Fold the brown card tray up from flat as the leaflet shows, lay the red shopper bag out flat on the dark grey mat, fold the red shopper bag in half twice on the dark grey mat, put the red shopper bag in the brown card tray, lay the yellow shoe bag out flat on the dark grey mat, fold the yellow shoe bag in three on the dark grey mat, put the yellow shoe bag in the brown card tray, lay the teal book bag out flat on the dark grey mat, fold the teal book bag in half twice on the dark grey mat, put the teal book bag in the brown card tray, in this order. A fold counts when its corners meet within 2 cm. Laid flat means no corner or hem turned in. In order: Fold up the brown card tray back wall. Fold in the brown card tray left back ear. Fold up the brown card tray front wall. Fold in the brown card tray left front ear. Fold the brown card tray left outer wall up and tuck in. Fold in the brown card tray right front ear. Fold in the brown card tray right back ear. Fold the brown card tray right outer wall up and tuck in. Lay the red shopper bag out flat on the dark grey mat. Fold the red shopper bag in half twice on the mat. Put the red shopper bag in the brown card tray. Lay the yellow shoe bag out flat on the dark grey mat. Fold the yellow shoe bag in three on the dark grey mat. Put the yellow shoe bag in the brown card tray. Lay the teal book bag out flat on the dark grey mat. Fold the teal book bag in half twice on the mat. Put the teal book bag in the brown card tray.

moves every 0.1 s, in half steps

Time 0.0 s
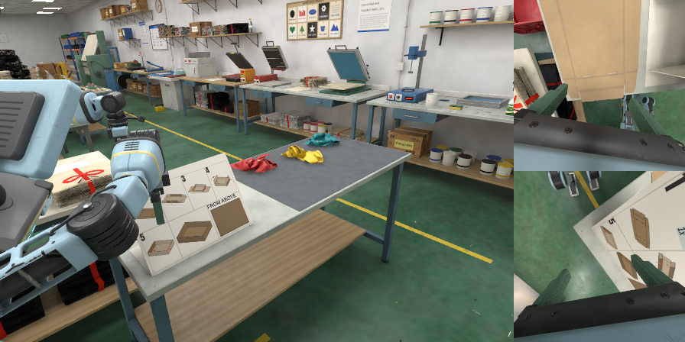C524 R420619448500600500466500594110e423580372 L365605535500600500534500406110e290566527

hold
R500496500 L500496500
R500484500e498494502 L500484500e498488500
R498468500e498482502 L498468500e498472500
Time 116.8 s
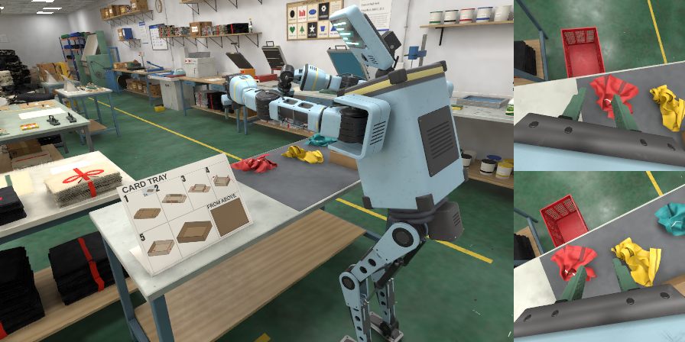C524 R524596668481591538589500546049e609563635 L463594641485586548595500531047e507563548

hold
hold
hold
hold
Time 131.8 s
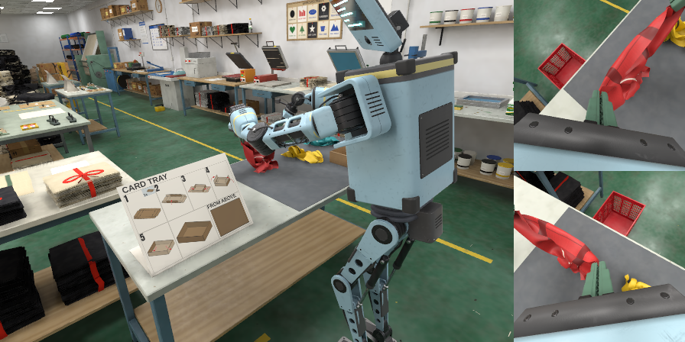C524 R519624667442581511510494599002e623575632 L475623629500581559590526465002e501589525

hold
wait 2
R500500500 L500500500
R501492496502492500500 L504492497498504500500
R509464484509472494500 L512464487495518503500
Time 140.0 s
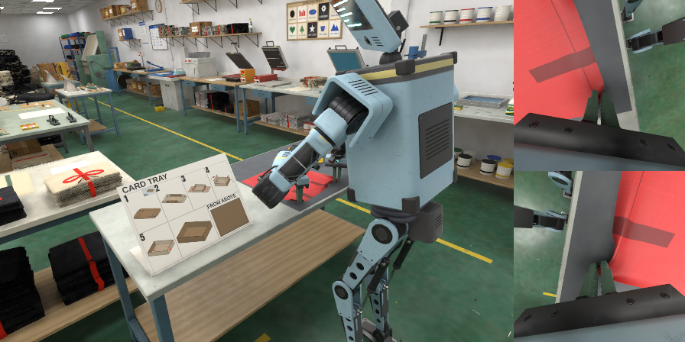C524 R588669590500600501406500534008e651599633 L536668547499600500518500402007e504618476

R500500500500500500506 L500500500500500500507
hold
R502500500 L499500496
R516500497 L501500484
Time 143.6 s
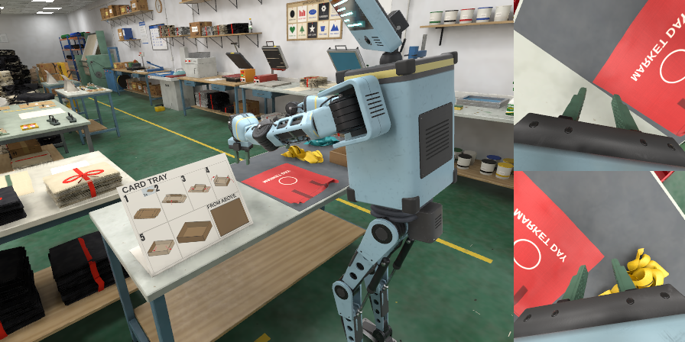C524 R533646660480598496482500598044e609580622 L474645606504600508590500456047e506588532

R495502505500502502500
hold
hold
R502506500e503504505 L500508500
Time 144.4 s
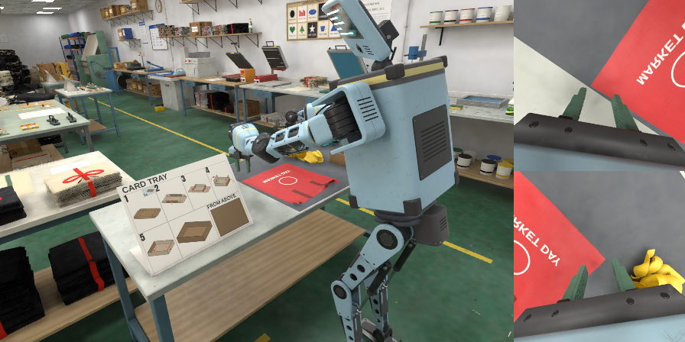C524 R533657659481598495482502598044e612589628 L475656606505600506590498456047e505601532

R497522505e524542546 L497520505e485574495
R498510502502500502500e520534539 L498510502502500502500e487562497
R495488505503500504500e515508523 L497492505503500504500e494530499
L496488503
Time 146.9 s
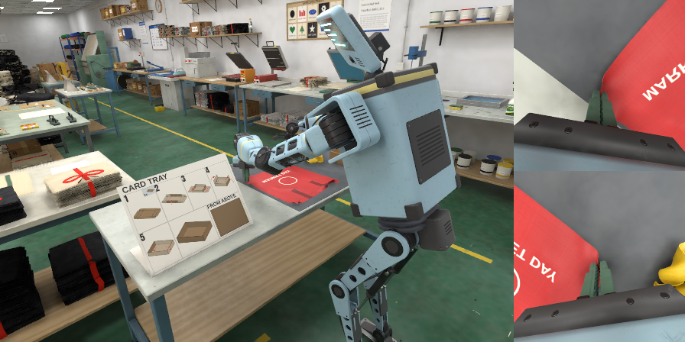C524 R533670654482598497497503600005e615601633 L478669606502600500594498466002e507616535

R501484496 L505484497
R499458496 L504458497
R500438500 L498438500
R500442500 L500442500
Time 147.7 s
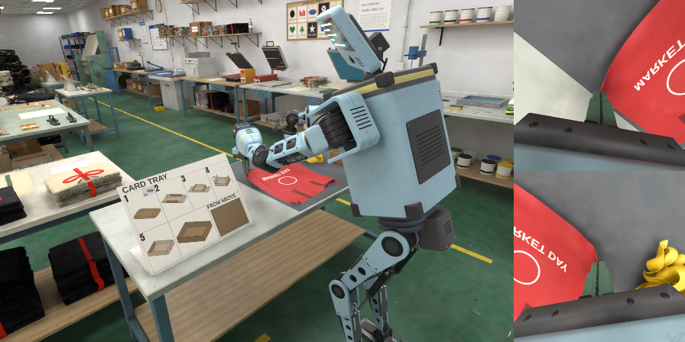C524 R533658654483599496497503600002e617595636 L479657606503600499594497466002e504613534

hold
R502494500500498502500 L500494500502502500500
R504456497504484507500 L507456505510512498500
R503414495505472513500 L516414509520522498500
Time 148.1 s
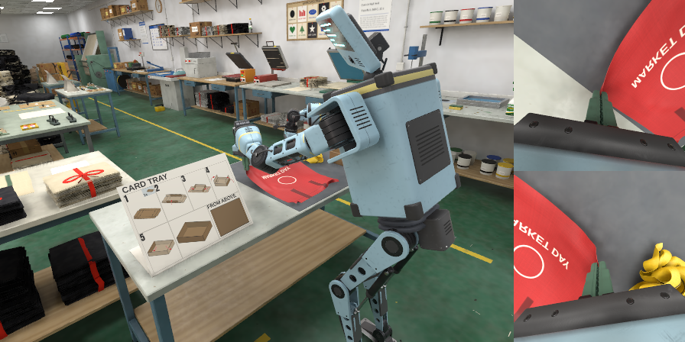C524 R533654654481598497492502600002e619594638 L479653606504600502593497462002e503613533

R505392495505466515500 L520394510524526497500
R509394492505466515500 L520394510523528495500e475476487
R507396492505466515500 L519394512523528495500e462458483
R505398495505466515500 L519396510524528497500e455446479
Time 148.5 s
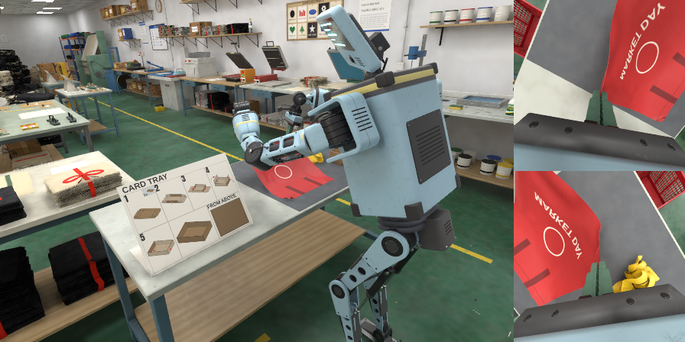C524 R534628652469595494464494593002e627585643 L484627609508597521581506442002e497608530

R505398495505466515500 L519398510524526497500e455440479
R503400495505468515500 L515400511522524496500e467442487
R500408500505472515500 L509406514522522496500e482454500
R493412508503476516500 L502410518522520497500
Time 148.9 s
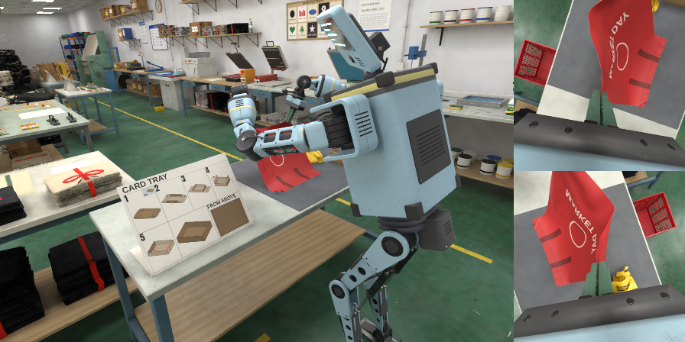C524 R535606652459591490445484582002e631577645 L487605611516592535570515430002e490596527

R490410519504478518500 L493410524524520497500
R483404526503480522500 L484404532526518497500
R475414538501484522500 L471412537526512497500
R467422548501490522500 L460420541525508495500
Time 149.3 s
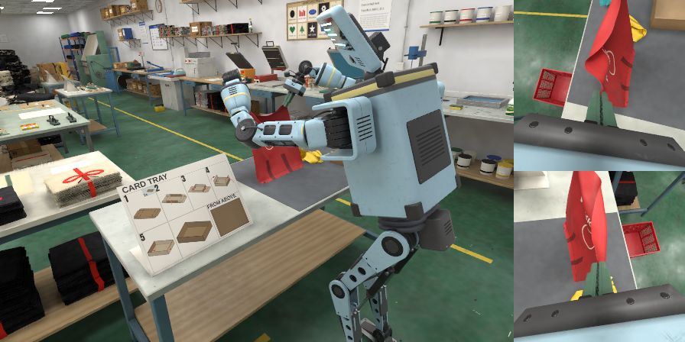C524 R531587659447584485438474574002e629570645 L483585618523584549562526426002e490586531

R464426554501494524500 L450428545523506495500
R466432552501496524500 L452434543522504497500
R480462531501498514500 L473460526514502499500
R492488510 L490486510
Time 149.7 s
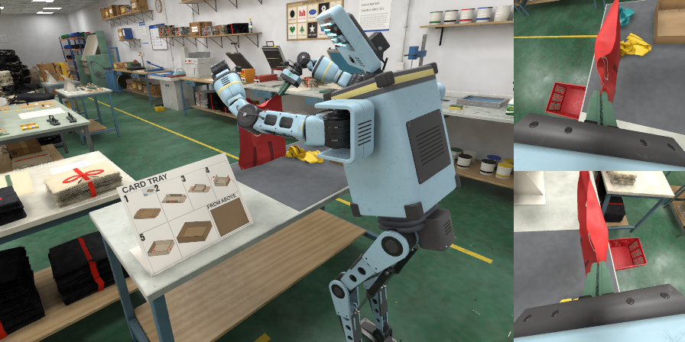C524 R525575667437576483439466572002e621564641 L475574625528576559560534428002e492573536

R498500502
R500500500
hold
hold
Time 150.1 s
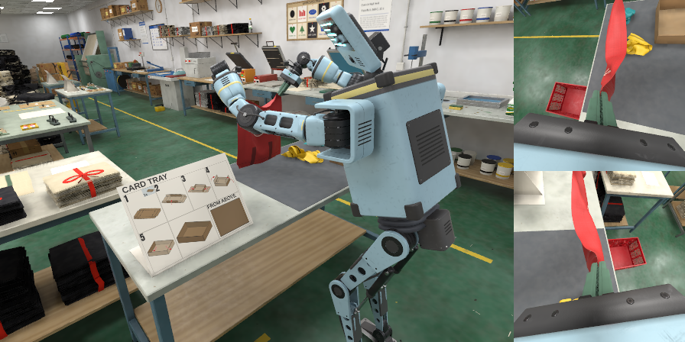C524 R525575667437576484440466572002e621564641 L475574625527576559561534428002e492573536

hold
L500500498
R503500504 L497500496
R508500507 L492500493
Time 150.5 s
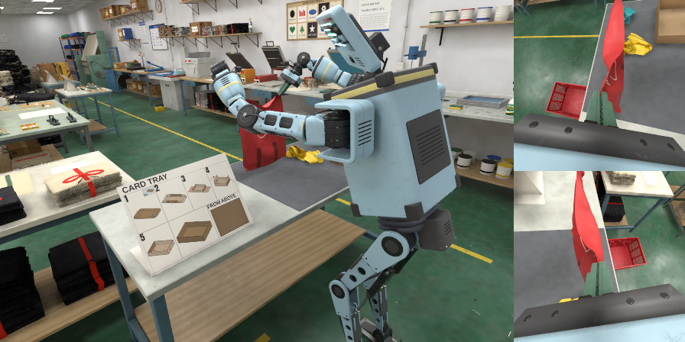C524 R525575667437576484440466572002e621564641 L475574625527576559561534428002e492574536

R510500508 L491500494
R510500508 L491500494
R508500509 L492500491
R508500507 L492500491
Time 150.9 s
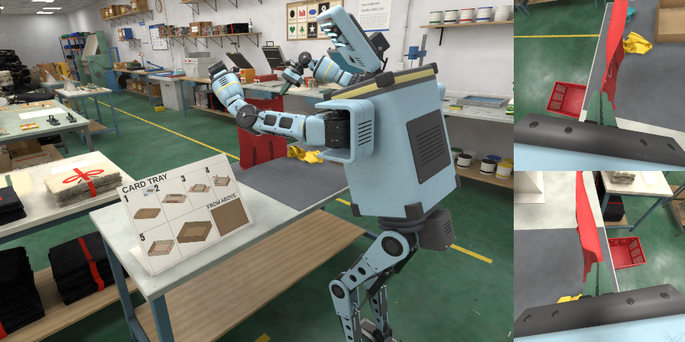C524 R527575669437576484440466572002e623564642 L472574623527576559561534428002e491573535

R509500506 L492500493
R510500508 L491500494
R508500509 L491500494
R508500507 L490500492
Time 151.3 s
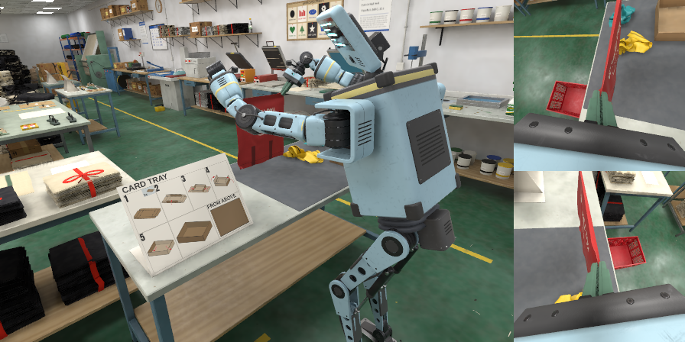C524 R529575671437576483440466572002e624564642 L471574622527576559560534428002e491573534

R500500500 L500500500
hold
hold
R500500500
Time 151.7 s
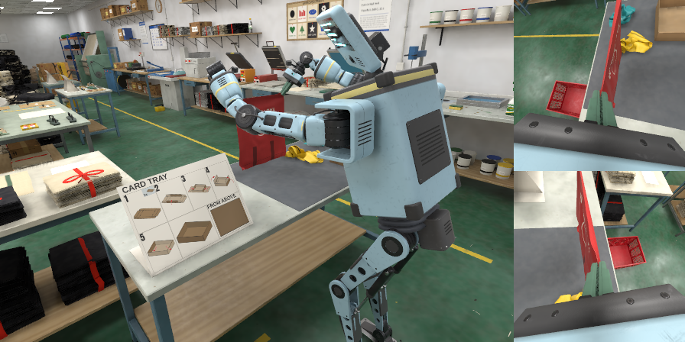C524 R529575671437576484440466572002e624564642 L471574622527576559561534428002e491573534

hold
hold
hold
hold
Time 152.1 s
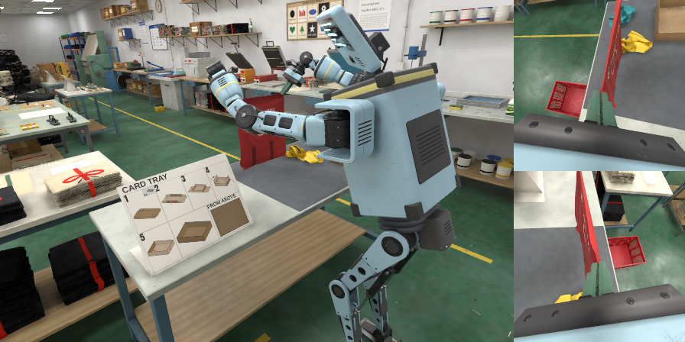C524 R529575671437576484440466572002e624564642 L471574622527576559561534428002e491573534

hold
hold
hold
hold
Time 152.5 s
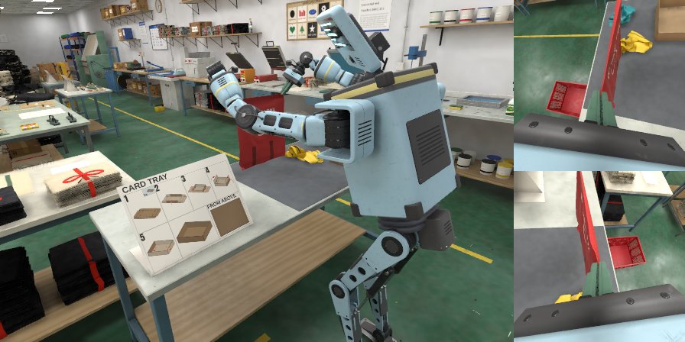C524 R529575671437576484440466572002e624564642 L471574622527576559561534428002e491573534

hold
hold
hold
hold
hold
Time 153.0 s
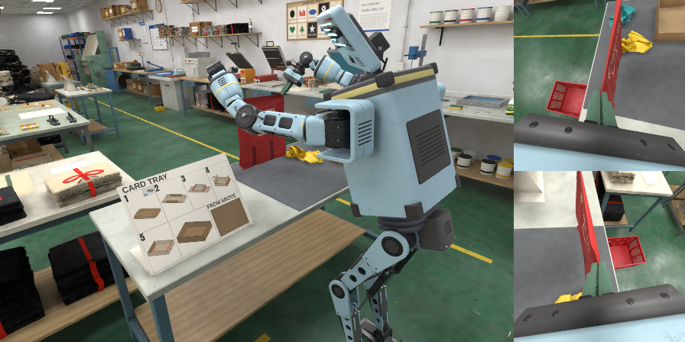C524 R529575671437576484440466572002e624564642 L471574622527576559561534428002e491573534

R518534478498498498500 L520532477500502498500
R535568454493496497500 L542566457497504495500
R544584446491496496500 L549584449494504493500
R544576444493494497500 L551576449494504493500
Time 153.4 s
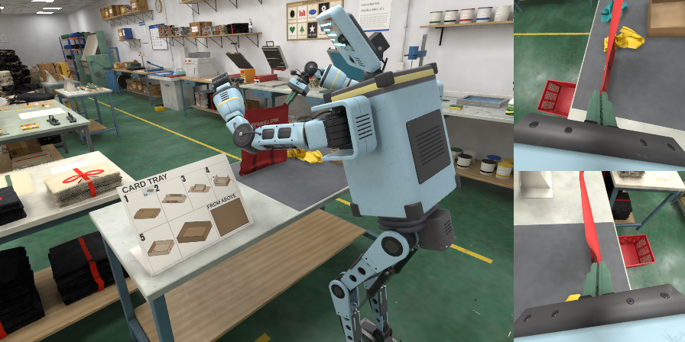C524 R536589661439577479437470572002e635574647 L479587614530577557560530426002e488589527

R544578444493494497500 L550578447496506493500
R544580444493496495500 L550580447496506493500
R544576444497494495500 L548578447495506497500
R545574444501494496500 L550574445496506503500
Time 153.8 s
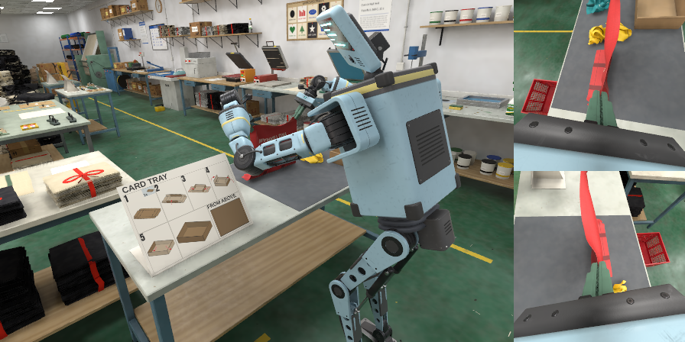C524 R545606649442578475434474570002e648585648 L489604602534577553559527424002e488607515

R547574443505494497500 L551574442497506507500
R549574443510494498500 L551574442498508511500
R549572443512494498500 L549572443498508511500
R549572443513494495500 L549572443496506511500
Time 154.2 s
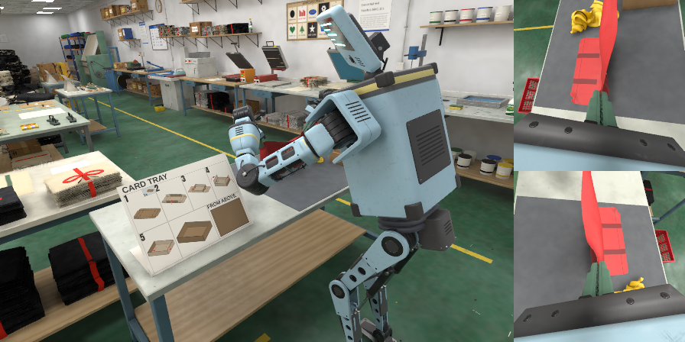C524 R556622636445581479431470566002e661592647 L500620590530581551553531421002e490619500

R547572443513492493500 L549572443497506513500
R547570443513492493500 L551570442495508515500
R551570440514492491500 L553572440493508516500
R551568440516492487500 L551568440489508517500
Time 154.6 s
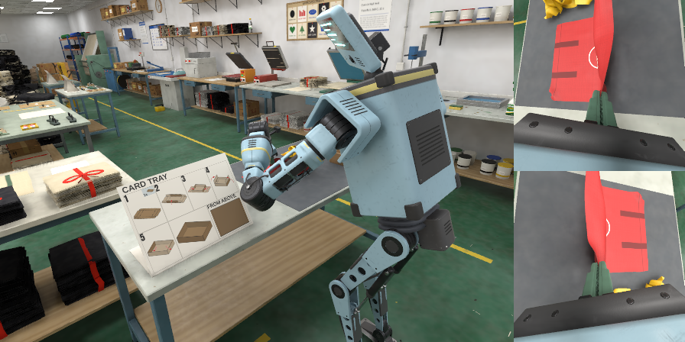C524 R567637623451586485425467558002e670597644 L511636577522586546545533417002e494626485

R551568440517492482500e507512494 L551568440485510517500
R551568440516492480500e499514496 L551566440484510520500
R551568440516490480500 L552568438484510520500
R551566440516490478500 L553566440481510518500
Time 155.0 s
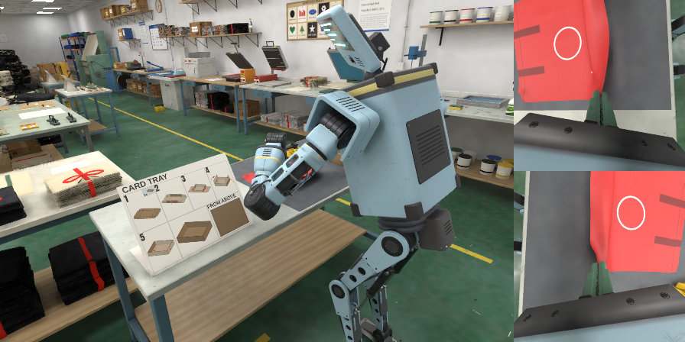C524 R578653610465593493417472549002e670601643 L522651563512593534534528410002e497629476

R546556446512490477500 L546558446479512515500
R538548455509490476500 L540548455476512511500
R536544458506488472500 L536544458474512512500
R534542458506488470500 L535540460474512512500e505508523
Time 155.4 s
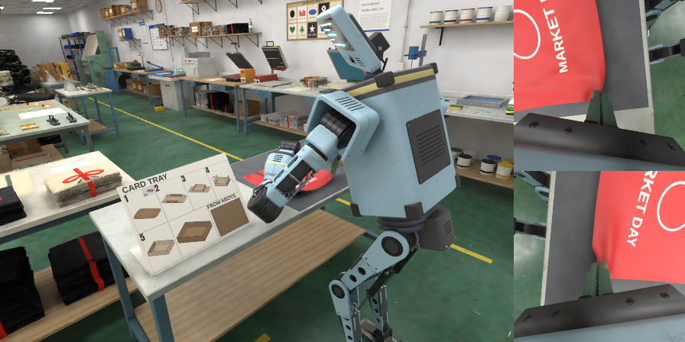C524 R587663600484599498409486540002e663607641 L531662553504599516524514404002e500631476

R535540460506488470500 L537540460471512510500e494496530
R533538462504490473510 L533538461473510508510e486490531
R520522477503494483507 L519522476482506504507e490492520
R509508492501498494503 L506508491494502501504e496496509
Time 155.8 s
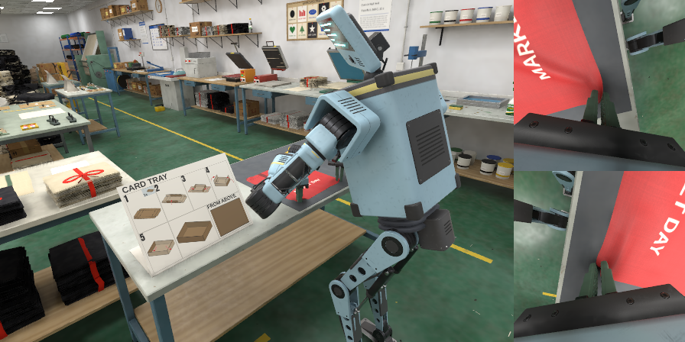C524 R592669593499600500406499534008e655612639 L536668547500600501518501402008e498631481

Le495494503
hold
hold
R502500500 L500500498500500498503e496494499
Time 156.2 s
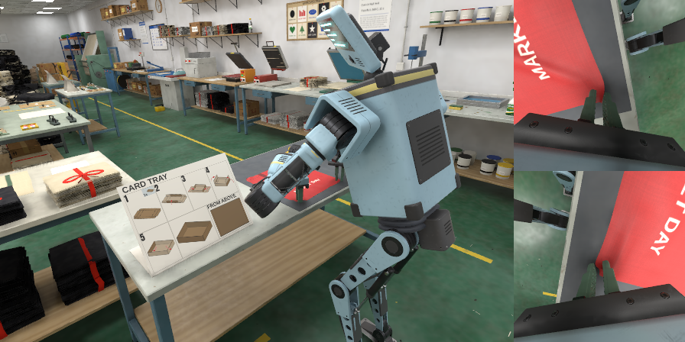C524 R592669593499600500406499534014e655612639 L536668546500600501518501402016e497630482

R514500497 L501500485e493490487
R527500492500500498503 L502500471500500500500
R533504491 L503504467
R529504494500500500514 L502504471500500500514
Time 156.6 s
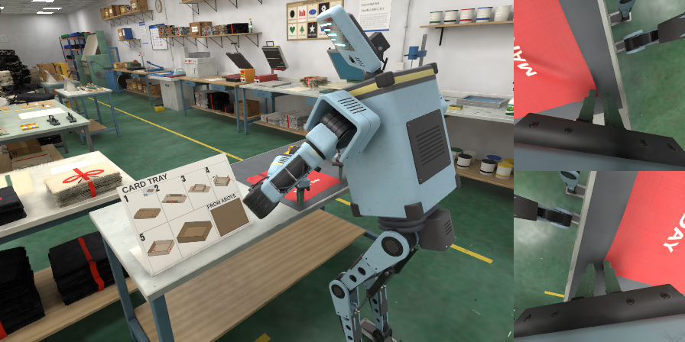C524 R597670592500600500406500534017e659612639 L537669541500600501518501402016e496628477

R516478497 L501478484e489486494
R504448501500500500514 L499448496500500500514e472468520
R500434502 L498434500e462454534
R500438500 L500438500e464452534
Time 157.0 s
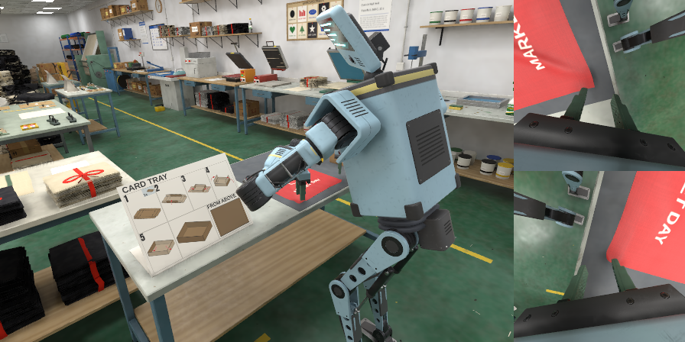C524 R599659592500600500406500534044e659608641 L537658539500600501518501402044e491622479

R500462498 L500460500e478470523
R500488498 Le494490509
hold
hold
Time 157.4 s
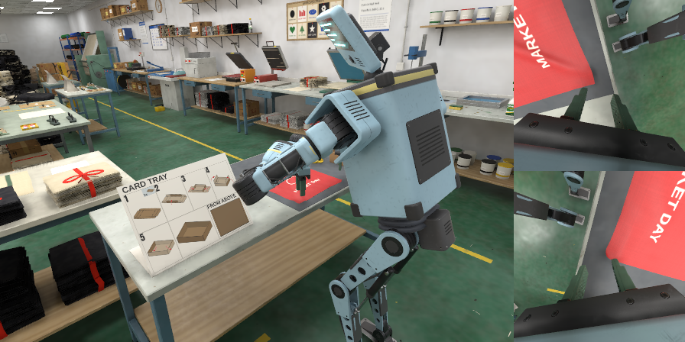C524 R599656592500600500406500534044e658606642 L537655539500600501518501402044e488618482

R464522514500480500468 L512520538495528495468e498494547
R432542524500460500460 L523540573492552489460e503500585
R440548525500462500463 L518548568492548491462e510508569
R468544515500476500500 L510544537496534493500
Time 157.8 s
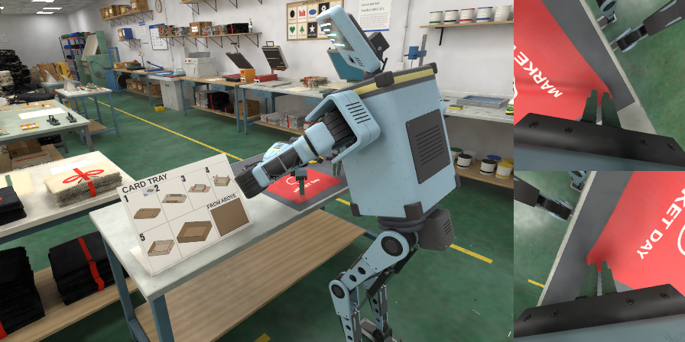C524 R588664596500600500401500511001e652607642 L540663551505600494487495401002e489618494

R496536503500488502500 L503536504499516496500
R516532497 L497532484
R522522497 L492522479
R522514499 L492514479
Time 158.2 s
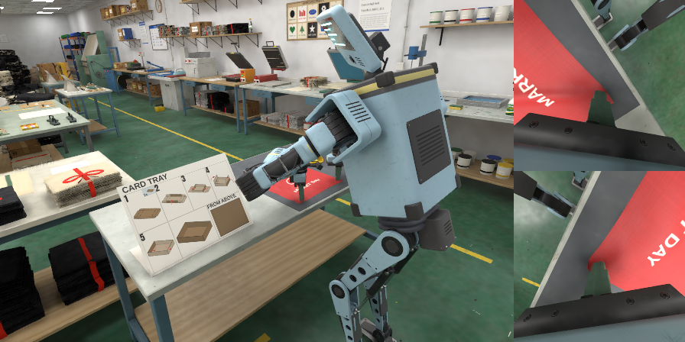C524 R591670596500600500400500508000e654609640 L540668549506600493483495402000e489619492

R520508500 L492508481
R520506498 L494506481
R520504498 L492504483
R520502498500500498500 L495498485
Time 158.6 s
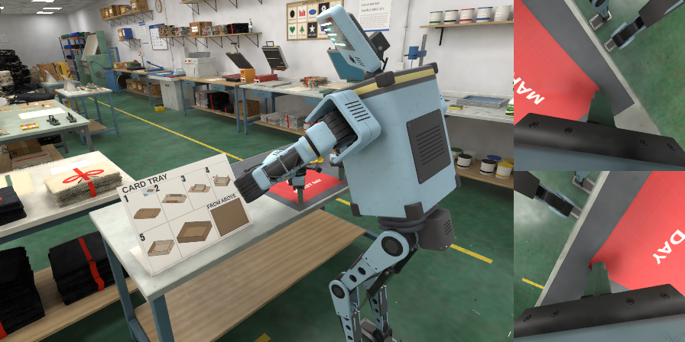C524 R595671596499600500400499508000e658609641 L538670545506600494483495402000e489618487

R514480499 L496478491
R506456499 L499454496
R500442500 L498442500
R500448500e491472514 L500446500
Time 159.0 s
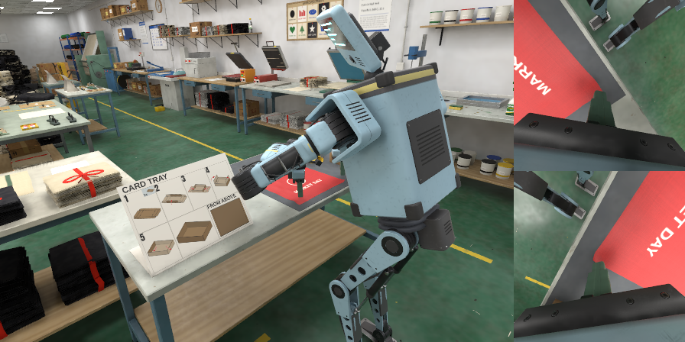C524 R597661595499600500400499508000e659606642 L537660544506600494483495402000e487615487

R500468500 L500466500
R500488500
hold
hold
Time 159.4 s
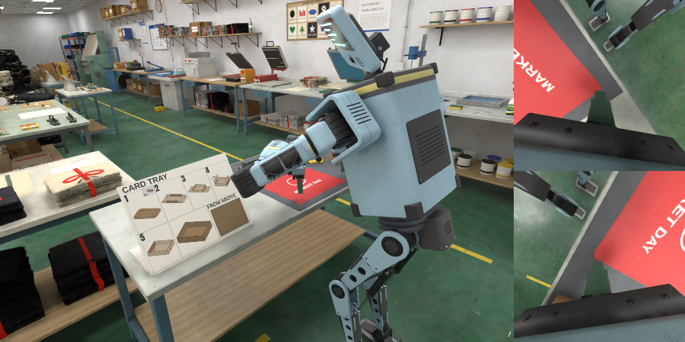C524 R597658595500600500400500508000e658603643 L537657544506600494483495402000e486614488

R468488531501522504500 L473492538505476503500
R437476562504542507500 L446482576509452506500
R424472575504548509500 L435478591512442508500
R425474573504548507500 L436480587512442510500
